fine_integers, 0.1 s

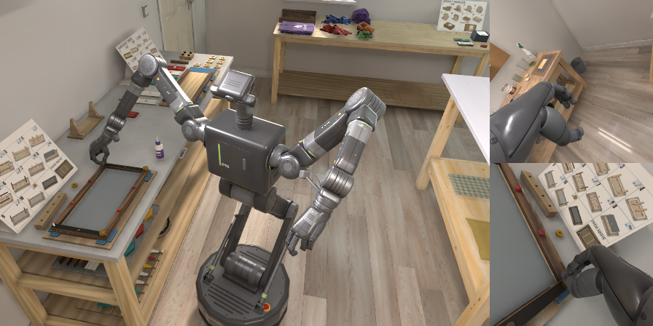R 207 -659 58, 1 0 -100, 80 -60 1, 0, tips 28 49 118, 22 55 124, 6 57 125, -10 43 56, -22 41 51. L 332 393 271, 0 0 -100, -95 30 0, 46, tips 15 -16 124, 24 -77 125, 6 -77 125, -10 -40 66, -22 -39 60. Base. Camera 1015 606 1119, -68 -40 -62, -52 85 1
20689,-65902,5797,28070,14043,86,0,2844,4855,11787,2201,5477,12391,575,5719,12486,-1012,4282,5572,-2176,4133,5065,33207,39271,27138,18582,-25292,24,4588,1481,-1607,12418,2373,-7691,12518,573,-7698,12485,-1025,-3988,6573,-2158,-3891,5977,0,0,0

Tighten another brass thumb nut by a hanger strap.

20197,-65958,5780,27852,14393,-19,563,1944,3355,12287,2302,6277,12491,575,6319,12386,-1011,4082,6272,-2176,4033,5365,33138,39294,27143,18581,-25291,36,4600,1490,-1638,12418,2369,-7623,12515,575,-7692,12486,-1036,-4006,6575,-2128,-3913,5905,-17,10,4
